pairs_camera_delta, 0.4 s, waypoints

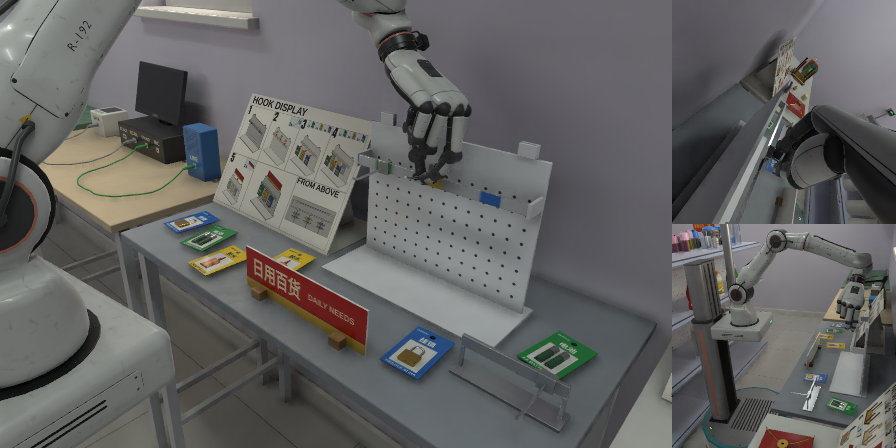R 152 -89 876, -11 93 34, 69 32 -65, 0, tips 21 56 176, 34 76 178, 9 77 177, -14 61 79, -31 60 72. Base. Camera 542, 1 -90 -43

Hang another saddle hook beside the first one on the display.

position x=+0 y=+2 z=+1 rotation rx=+0.3 ry=-0.4 rz=-0.7 thumb thumb_x=+1 thumb_y=+10 thumb_z=-3 index index_x=-2 index_y=-6 index_z=-2 middle middle_x=+0 middle_y=-4 middle_z=-2 ring ring_x=+0 ring_y=+0 ring_z=+0 little little_x=+1 little_y=-1 little_z=+0
